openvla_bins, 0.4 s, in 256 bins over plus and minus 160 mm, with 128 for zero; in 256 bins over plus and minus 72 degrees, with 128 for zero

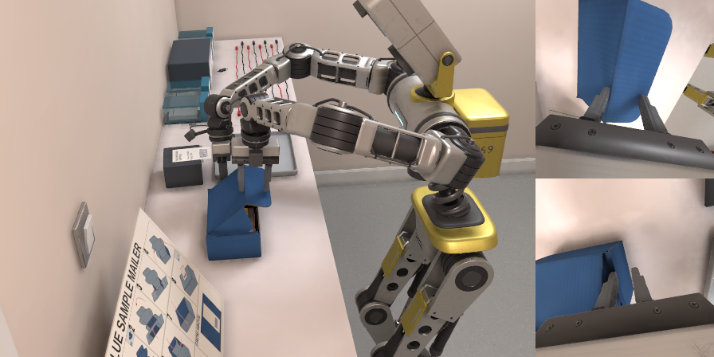R -118 10 1654, 5 96 29, -5 -28 96, 24. L -33 17 1484, -4 86 51, 100 0 7, 50. Base. Camera 1823, -4 -85 -52

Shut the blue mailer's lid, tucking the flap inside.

128 128 128 128 128 128 55 111 147 138 127 120 141 117 128 128 128
